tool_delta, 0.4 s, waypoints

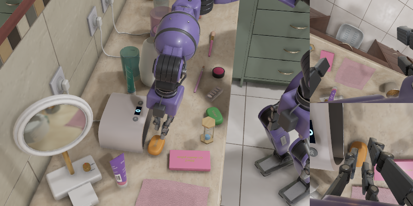R -17 891 733, -10 99 3, 93 10 -34, 16. L 289 713 506, 0 100 0, 46 0 -89, 128. Camera 972, -3 73 68, 100 4 0

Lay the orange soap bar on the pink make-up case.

R494497508496501509500 L500500500
